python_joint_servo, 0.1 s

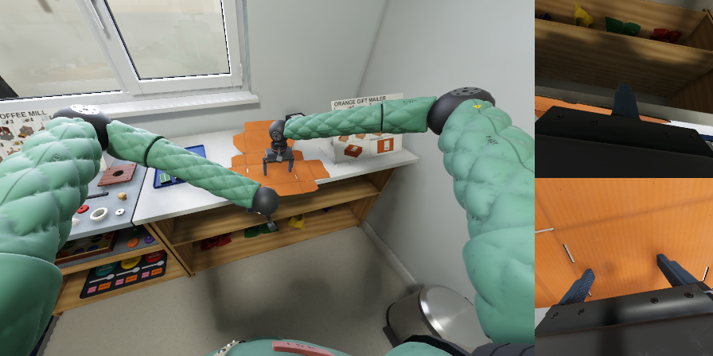R joints 96 33 -111 99 92 -71 57, 785 -92 795, 0 0 -100, -15 99 0, 110. L joints 92 24 -118 127 42 -85 123, 611 -1 757, 57 8 -82, -15 99 0, 0. Torso joints 582. Base. Camera 144 -6 1347, 73 -4 -68, -6 -100 0
right.servo_j([1.675, 0.572, -1.942, 1.730, 1.598, -1.241, 0.992])
right.gripper.move(0.110)
left.servo_j([1.608, 0.415, -2.061, 2.221, 0.739, -1.478, 2.140])
left.gripper.move(0.000)
torso.move(0.582)
base.move(0.000, 0.000, 0.000)

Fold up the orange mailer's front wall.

right.servo_j([1.665, 0.571, -1.945, 1.727, 1.594, -1.231, 0.989])
left.servo_j([1.609, 0.416, -2.060, 2.221, 0.740, -1.479, 2.138])
